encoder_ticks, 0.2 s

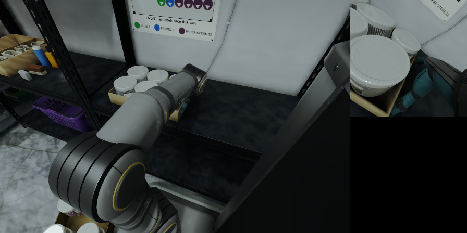R joints 115 -14 21 117 20 40 -7, 96 -391 580, 17 -1 -99, -5 -100 0, 81, tips 13 -24 95, 18 102 96, 3 103 97. Torso joints 21. Base. Head -69 45. Camera -32 82 996, 25 -66 -71, -94 -35 0
3359,1884,2292,3380,2274,2506,1963,81,13,-24,95,18,102,96,3,103,97,21,0,0,2048,1258,2560

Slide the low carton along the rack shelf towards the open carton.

3340,1881,2345,3381,2260,2488,2054,81,13,-24,96,20,103,96,3,103,97,21,0,0,2048,1259,2560
